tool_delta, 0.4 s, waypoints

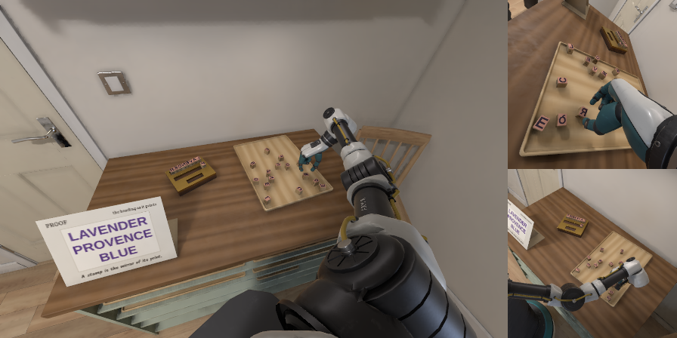R 241 560 588, 0 100 -8, -100 0 -2, 18, tips 15 24 125, 15 70 125, 7 44 74, -10 40 66, -22 39 60. Base. Head -40 42. Camera 1470, 1 69 72, 100 -1 0

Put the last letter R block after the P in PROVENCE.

R500502522t500501499i500500500m500500500r500500500l500500500 B500500500 E501500
